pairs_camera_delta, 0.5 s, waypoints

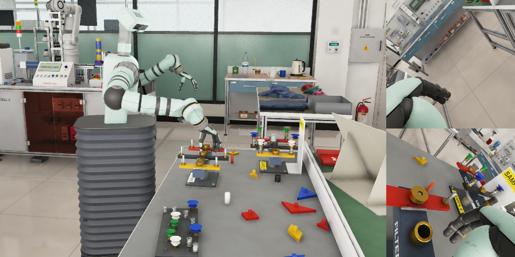R 65 87 1653, -1 97 23, 85 -11 51, 42, tips 21 11 105, 20 65 105, 5 65 106. L -34 -244 2529, -1 97 23, -100 -1 3, 81, tips 13 10 103, 18 -89 104, 3 -90 105. Base. Camera 1382, 1 -97 -23

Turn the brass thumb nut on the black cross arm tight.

R: position x=+8 y=+5 z=-22 rotation rx=-0.1 ry=-0.2 rz=-0.2 grip=-7 thumb thumb_x=-13 thumb_y=+5 thumb_z=-1 index index_x=+0 index_y=+0 index_z=+0 middle middle_x=+0 middle_y=+0 middle_z=+0 | L: position x=+1 y=+0 z=-1 rotation rx=-0.2 ry=-0.1 rz=+0.4 | base forward=+0 left=+0 turn_left=-0.1
